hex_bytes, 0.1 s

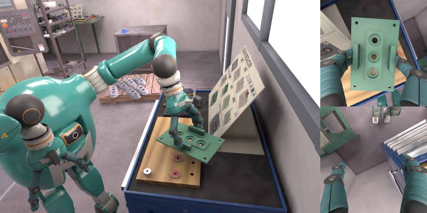R -303 461 388, 0 100 0, 59 0 80, 126, tips 0 -75 146, 12 74 147, -12 74 147. L 57 455 555, 27 94 -21, -63 1 -78, 91, tips 0 55 146, 12 -52 147, -12 -56 147. Base. Camera 1534, -4 52 85, 100 8 0

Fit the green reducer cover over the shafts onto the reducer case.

80080080080080080000080080080080080080080080080075C7357A57B880D8D9648800800800800800800800800800800800800
